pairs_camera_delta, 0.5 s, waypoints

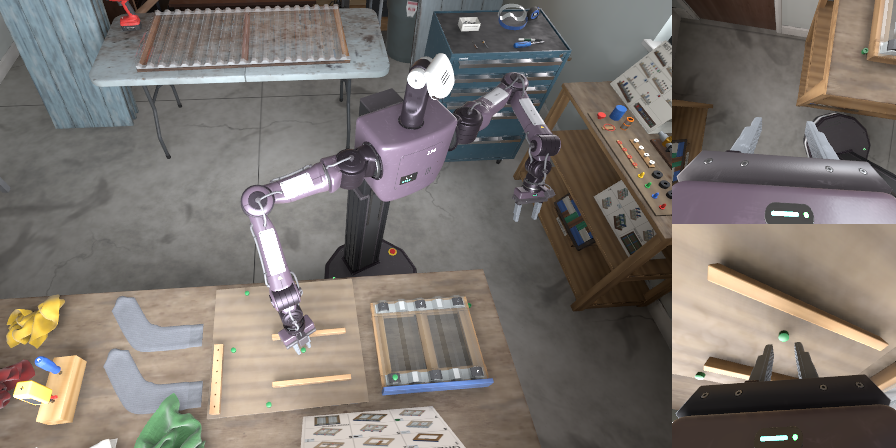R -112 419 1358, 14 73 67, 82 -46 34, 30. L 711 -27 1500, 5 83 55, -99 11 -8, 62. Base. Camera 1404, 2 -58 -82

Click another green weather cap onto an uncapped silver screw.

R: position x=+0 y=+13 z=+20 | L: position x=+0 y=+0 z=+0 | base forward=+0 left=+0 turn_left=+0.0
